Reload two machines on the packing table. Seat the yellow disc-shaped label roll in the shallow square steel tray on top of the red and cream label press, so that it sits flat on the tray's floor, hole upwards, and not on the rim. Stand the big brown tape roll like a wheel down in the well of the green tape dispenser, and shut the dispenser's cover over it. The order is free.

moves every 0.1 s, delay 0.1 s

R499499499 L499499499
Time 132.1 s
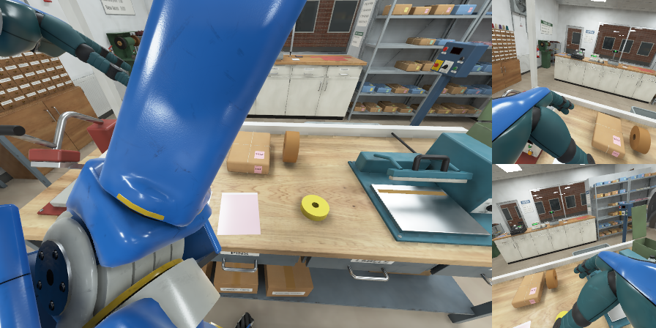C539 R584518301435564541556504583096t515488623i521606624m504606625e623547206 L444520337564566539553498415096t515512623i521394624m504394625e504484301 E544539

E490501
E466502
E432504
E401506
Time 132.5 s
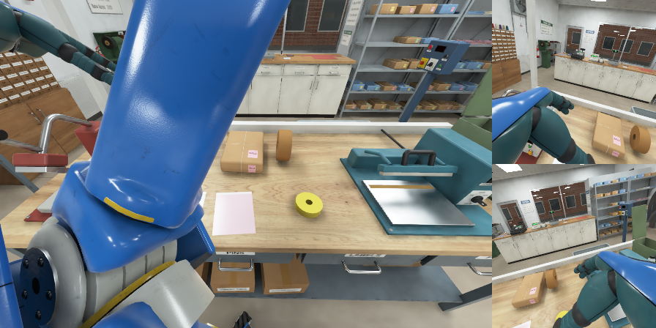C539 R576518310430564533546504589096t515488623i521606624m504606625e625547221 L433520330559566546562498422096t515512623i521394624m504394625e496484301 E537540

E383508
E383508
E401507
E434504
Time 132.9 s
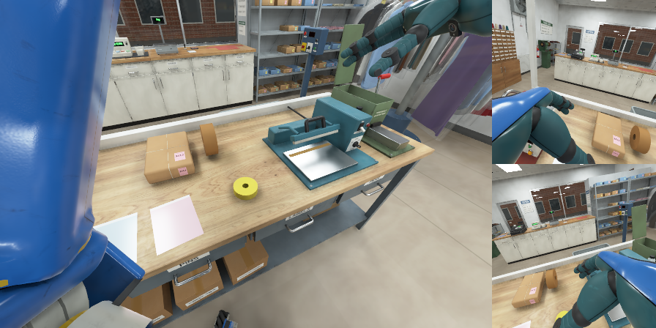C541 R531517338423564497500504600096t515488623i521606624m504606625e616546281 L395519290532566568591498459096t515512623i521394624m504394625e465484293 E510542

hold
hold
hold
hold
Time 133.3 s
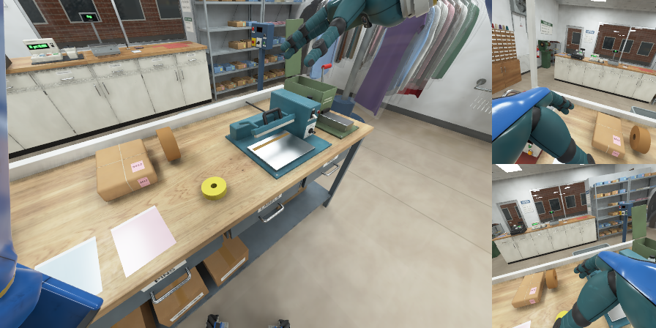C542 R518517341424564488488504599096t515488623i521606624m504606625e610546295 L389519277523566571595498470096t515512623i521394624m504394625e458483289 E503542

R499498499
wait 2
B502500505
B505499515
B509498527
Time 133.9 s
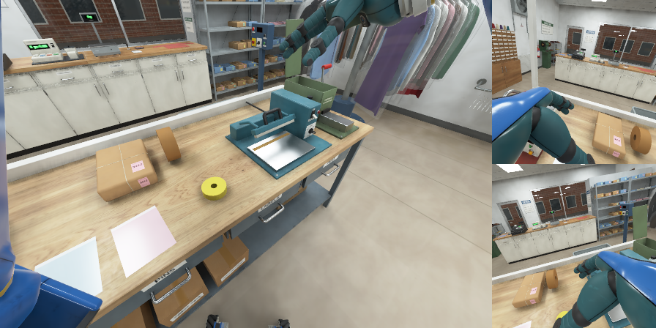C541 R518517342424564488488504599096t515488623i521606624m504606625e609546296 L389519277523566571596498470096t515512623i521394624m504394625e457484290 E503542

L498500501 B513497538
B517496549
B520496559
B523496567
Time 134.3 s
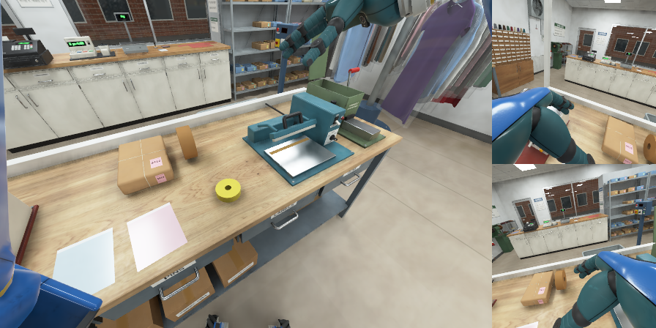C541 R518517342424564488488504599096t515488623i521606624m504606625e609546296 L389519277523566571596498470096t515512623i521394624m504394625e457483289 E503542

B525495573
B527495578
B527495578
B527495578
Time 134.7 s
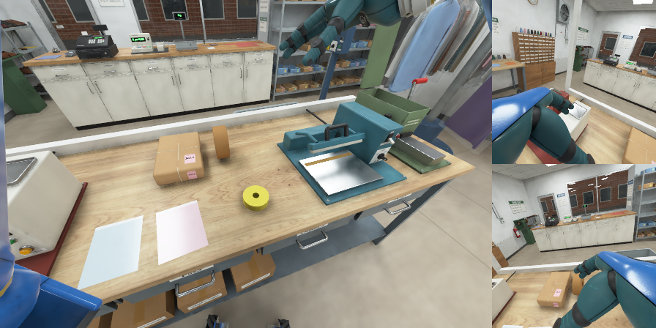C542 R518517342424564488488504599096t515488623i521606624m504606625e609546296 L389519277523566571595498470096t515512623i521394624m504394625e457483289 E503542

B526495577
B525496573
B523496565
B520496557
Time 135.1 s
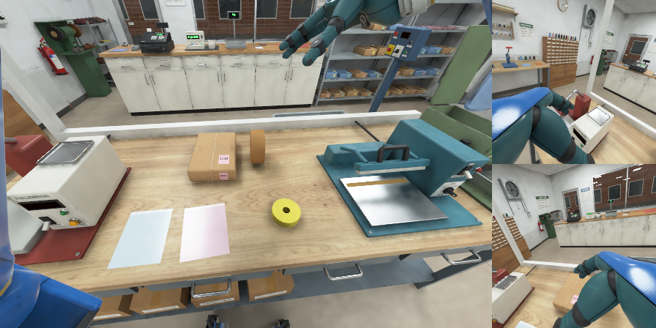C542 R518517342424564488488504599096t515488623i521606624m504606625e610546291 L389519277523566571595498470096t515512623i521394624m504394625e458483288 E503542

B516497548
B513498537
R499498496 B509498525
B504499513
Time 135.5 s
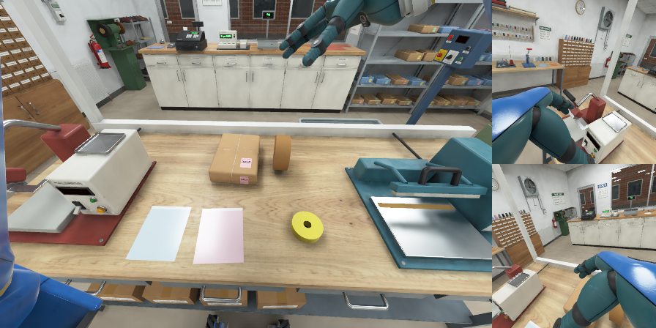C542 R518517341424564488488504599096t515488623i521606624m504606625e610546295 L389519277523566571595498470096t515512623i521394624m504394625e458483289 E503542

hold
hold
hold
hold
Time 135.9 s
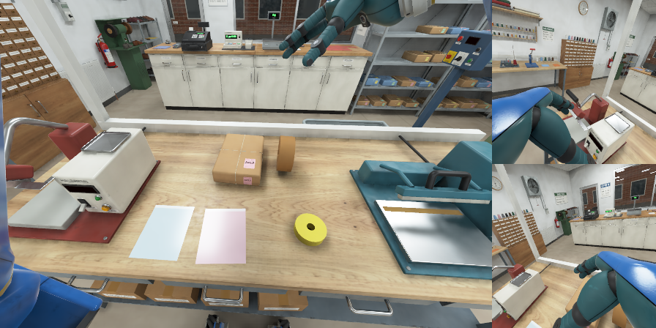C541 R518517341424564488488504599096t515488623i521606624m504606625e609546296 L389519277523566571595498470096t515512623i521394624m504394625e457483289 E503542

hold
R499498500 L499498500
R499493499e500494500 L499493499e500495501
R499484498e500486500 L499485498e500486501
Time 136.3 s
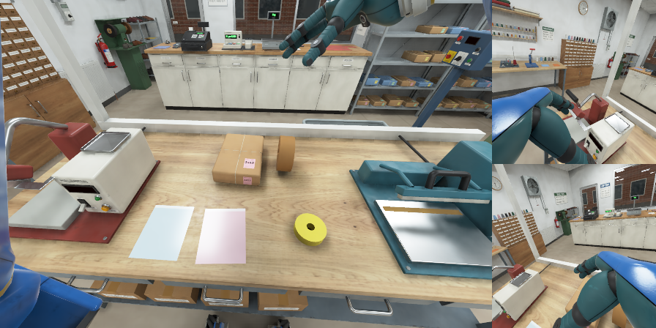C542 R518517342424564488488504599096t515488623i521606624m504606625e609546295 L389519277523566571595498470096t515512623i521394624m504394625e458483289 E503542

R500476497e499478501 L500477497e501479501
R500471497e498475501 L500472497e502477500
R499471498e498474501 L499471498e502478500
R499475499e499477501 L499475499e501479501
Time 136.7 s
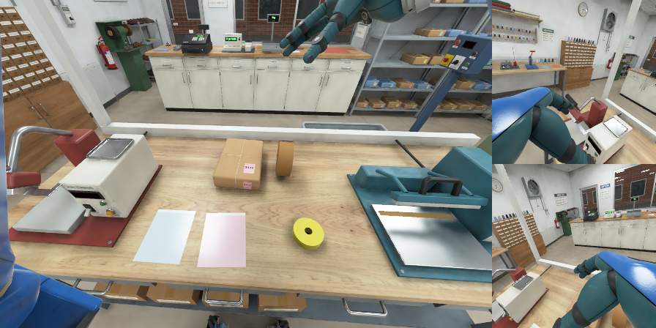C542 R518515341424564488488504599096t515488623i521606624m504606625e609545296 L389517277523566571595498470096t515512623i521394624m504394625e458483289 E503542

R499477499e500479501 L499478499e500480501
R499479499e500480500 L499480499e500480502
R499484499e502483499 L499485499e499480502
hold
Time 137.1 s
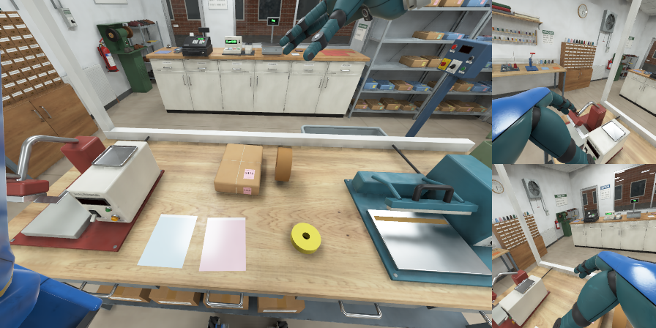C542 R518516341424564488488504599096t515488623i521606624m504606625e609545296 L389518277523566571595498470096t515512623i521394624m504394625e458483289 E503542

hold
hold
L500498499
hold
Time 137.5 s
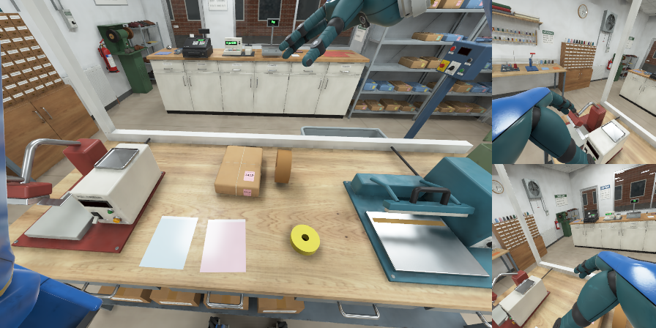C542 R518517341424564488488504599096t515488623i521606624m504606625e609546295 L389519277523566571596498470096t515512623i521394624m504394625e457483289 E503542

hold
Lt500502500i500497499m500499500
Lt500508496i500490495m500494497
Lt500516491i500483490m500490493
Lt503520486i500481487m500481487
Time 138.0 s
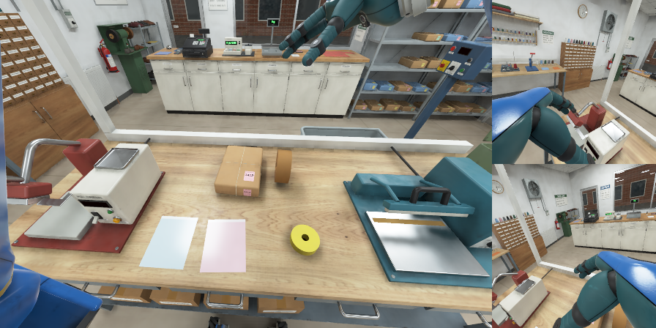C542 R518517341424564488488504599096t515488623i521606624m504606625e609546296 L389519277523566571595498470096t515517621i521390622m504391624e457483289 E503542

Lt500517487i500482485m500481486
Lt500511491
Lt496504496m500493494
Lt499502498i500498498
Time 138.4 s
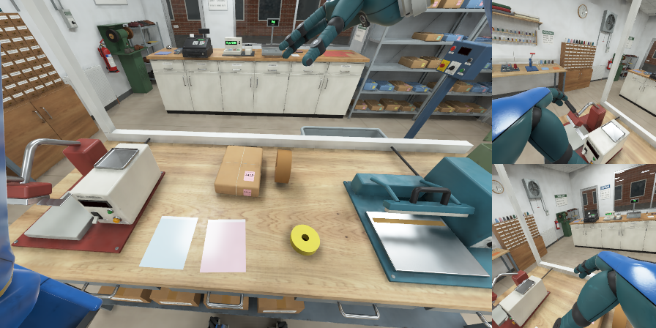C542 R518517341424564488488504599096t515488623i521606624m504606625e609546295 L389519277523566571595498470096t516536607i521371608m504371610e457483289 E503542

Rt500502501i500498501m500498500 L499499499t500498501i500502502m500503502
R501503501500503499500t500509501i500490501m500494500 L499498506499499501500t501491508i500512510m500512510e511505504
R502510504499506499500t500511503i500493502m500496501 L499496517497497504500t501488509i500512510e520515513
R504517508498510498500t500507501i500494500m500495500 L501496532494495507500t500489508i500512509m500511509e523535534
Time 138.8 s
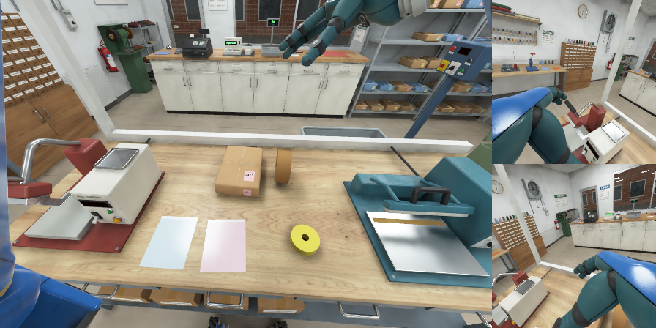C541 R518518342424564490490504599093t515493624i521599626m504603625e610546295 L389519279522567571596499471096t515532611i521376612m504376614e461485291 E503542

R506523513498514498500t500504500i500497500m500495500 L503498545491494509500t500492505m500506504e522555549
R506526516498516497500t500501499m500496499 L504504555490495510500t500497503i500503501m500502500e523567549
R505529516497516497500t500500499m500495500 L504510558490496510500t500508495i500501501m500501501e522574542
R505527514497516497500t500509501i500493501m500496500 L506516556492498509500t500504498i500501501e524574532
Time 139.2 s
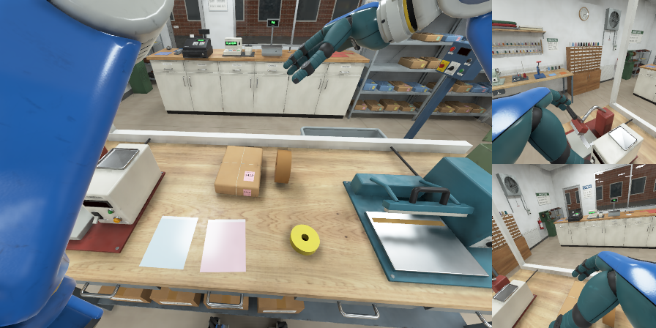C542 R520528348425566502510507599083t515499625i521595626m504598625e612547292 L389520297508578563597508478096t515522618i521385618m504384619e470510309 E503542

R504526512498516496500t500500499i500501500m500499500 L507521552493499509500t500501499m500501501e518579526
R504525511498516496500t500499500i500501500m500499500 L510524549494500509500t500498501e509585521
R504526512498516497500i500503499 L513527547494501509500t500497501e502592516
R504526514497516497500 L516530545495503508500t500496502e497592508
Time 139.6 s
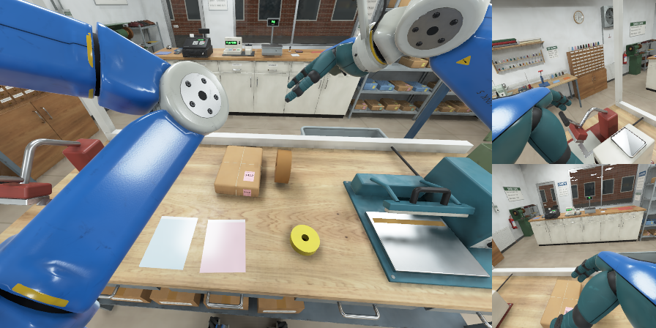C542 R523540354430570516532510594080t515500625i521594626m504595625e612548292 L393529319496584554596518478096t515525616i521386619m504385620e474544318 E503542

R504527515497516497500 L519534543496504508500t500489504i500507502m500504501e495589497
R504527514498516496500 L523536539497505507500t500501500i500500499m501500500e495584488
R504526513498516496500 L526536535498506506500t500499500i500499499m500499500e494577481
R504526512498516497500 L530536530498507504500t500503499e491571477
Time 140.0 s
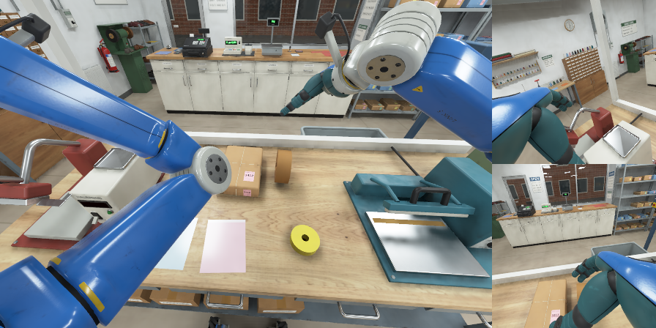C542 R526552361439574528553511584081t515499625i521594625m504595625e610549295 L401543336489587548592527471096t515520618i521389620m504386621e473578314 E503542

R504526513497516497500 L532537527498508504500e490565472
R504527514497516497500 L535538522499509503500i500499500e489559468
R503527515497516496500 L537539518499509502500e486554466
R503526515498516496500 L538538514499510501500e482548467
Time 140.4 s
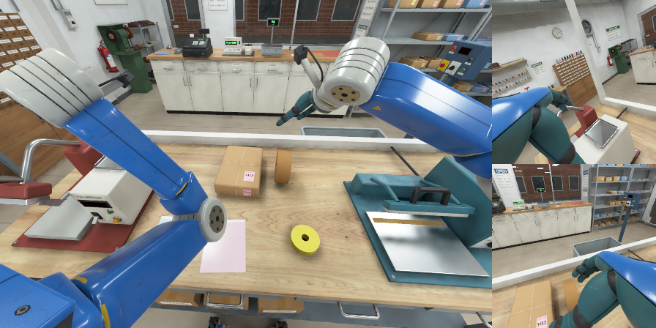C542 R528563368449577538570512570081t515499625i521594625m504595625e605552300 L415559347489587547586532461096t515521618i521385619m504385620e468603302 E503542

R504526515498516496500 L539538510498510500500e479542467
R504526514498516497500 L540537506498510499500e477536469
R504527514498516497500 L542536503497510498500e474531471
R503527514497516497500e482497513 L542536500497510498500e472527473
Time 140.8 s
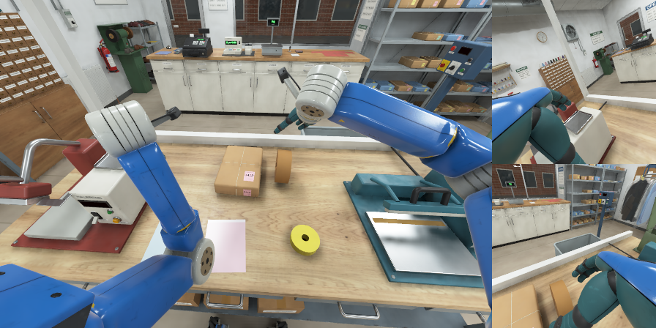C542 R530574375462581545585511552081t515499625i521594625m504595625e598556305 L432575351495589545580531449096t515521618i521385619m504385620e459619288 E503542

R503526515497516497500e482487512 L543535497497510498500e472522475
R504526515498516496500e480484512 L543535494496510498500e472518479
R504526515498516496500e478490513 L544533493496510497500e478514481
R504526515498516497500e475494513 L544533492496510497500e490511480
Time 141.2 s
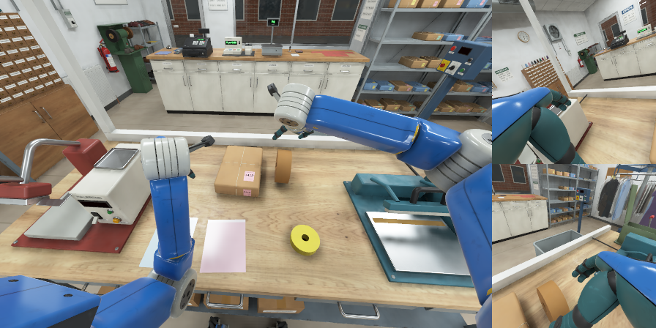C542 R533586381477584549595508531081t515499625i521594625m504595625e590551310 L450591350503591541573526437096t515521618i521385619m504385620e449627279 E503542

R504526515497516497500e473498513 L545531491496510497500e497510480
R505527515497516497500e471505513 L546530489496510497500e503509480
R505526515498516497500e470508512 L547528488496509496500e498506485
R504527515498516497500e467506511 L548528487496509496500e498505488
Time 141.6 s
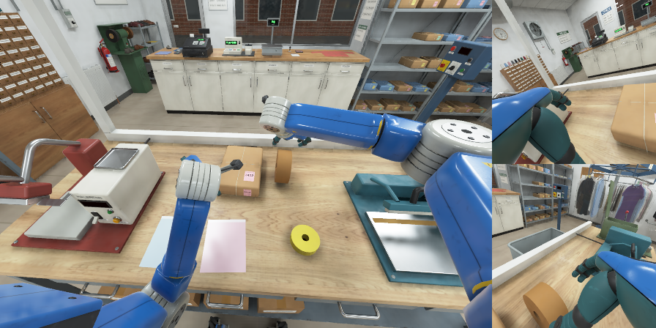C542 R535596387490586549599505512081t515499625i521594625m504595625e582551314 L467603347511593535566520428096t515521618i521385619m504385620e449630272 E503542

R504525515498516497500e465507510 L548526487497509496500e503504487
R503522513498513497500 L549525486497510496500e502503492
R503516509499510498500 L550524486497509495500e502502495
R502509505499506499500 L550522486498509495500e503501498
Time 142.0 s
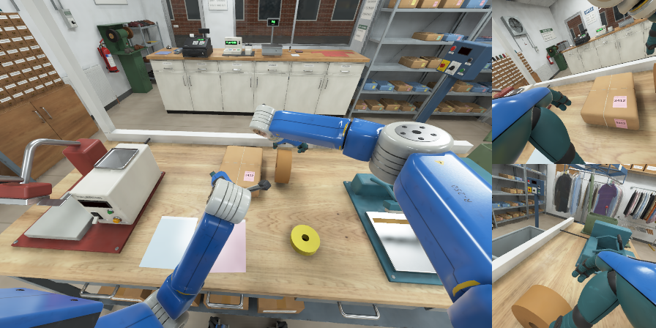C542 R537608394505588547599500488081t515499625i521594625m504595625e568555318 L490616341521594528556512418096t515521618i521385619m504385620e449632267 E503542

L551521485498509495500e503499501
L551520484498509496500e504498504
L550520483498508496500e504496508
L551519482498508495500e506497508
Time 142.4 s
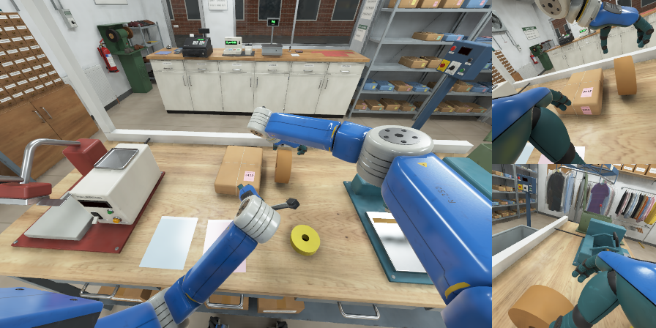C542 R538610395507589546599500484081t515499625i521594625m504595625e566556318 L511625335529593522546507412096t515521618i521385619m504385620e451631268 E503542

L550519481498508495500e506495511
L548519480498508495500e506494515
L545518480499507496500e506492516
L535514483499506497500e505492516
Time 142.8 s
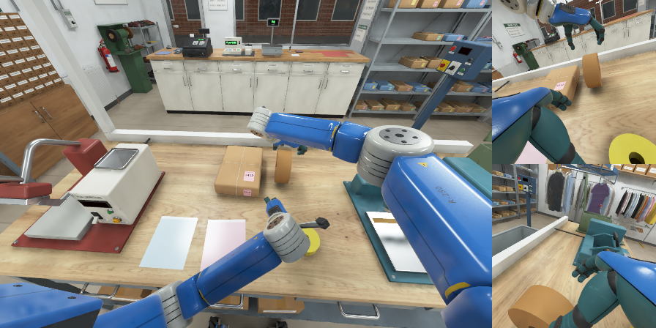C542 R538610395507588546599500484081t515499625i521594625m504595625e566556318 L531633327537592517537502407096t515521618i521385619m504385620e453629273 E503542

L525509487499504497500e503492515
R499499498 L513505492499502498500e500495512
hold
hold
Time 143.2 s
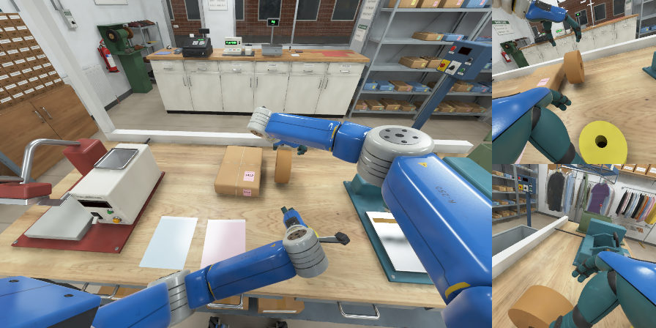C542 R538610395507588546599500485081t515499625i521594625m504595625e566556318 L541637323540591514533500406096t515521618i521385619m504385620e454627278 E503542

hold
hold
hold
R499497499 L499498499
R498497499 L498497499
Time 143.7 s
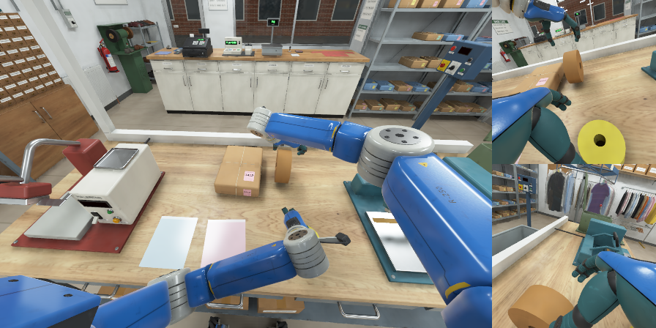C542 R538610395507588546599500484081t515499625i521594625m504595625e566556318 L541637323540591514533500405096t515521618i521385619m504385620e454627278 E503542

R498497498
hold
hold
hold
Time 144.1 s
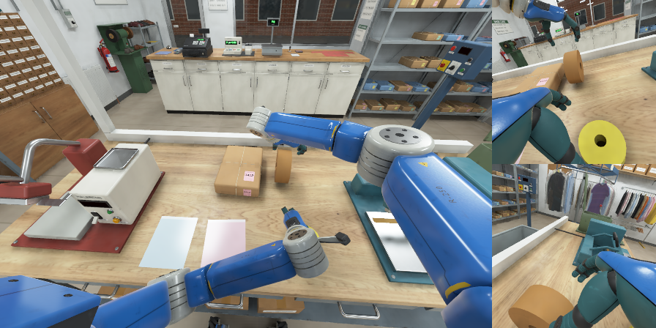C542 R537609395507588546599500485081t515499625i521594625m504595625e566556319 L541637323540591514533500405096t515521618i521385619m504385620e454627278 E503542

R501506503t500501500 L503507500t500499501m500501500
R501515508t500509501i500494501m500497500 L506516502t500492503i500506502m500504501
R502524513501500500500t500503500i500497500 L510524504t500497502i500503502m500503502
R502526515t500511501i500492501m500495500 L511526505t500490503i500507503m500504501e501497505
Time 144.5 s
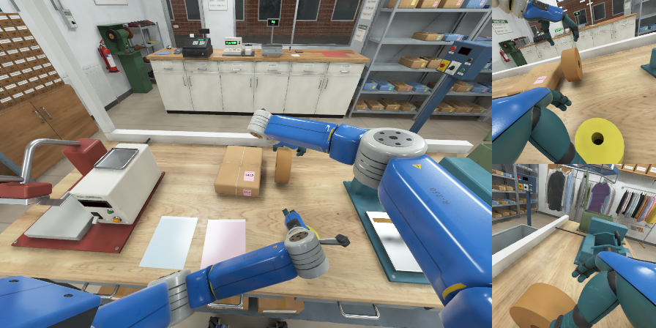C542 R538615398507588546599500484073t515504625i521591626m504593625e563559319 L543643324540591514533500405096t515517620i521389620m504387621e454627277 E503542

R502524513t500498499i500501499m500499500 L510525504t500479504i500513504m500507501e499494512
R501519510t500509500i500494500m500496500 L508520503t500502499i500499499m500499500e499494510
R501516508t500495499i500503499m500501500 L507517502t500496501i500502501m500502501e502497504
R501515507 L507515501t500513497i500492498m500496500e503496505
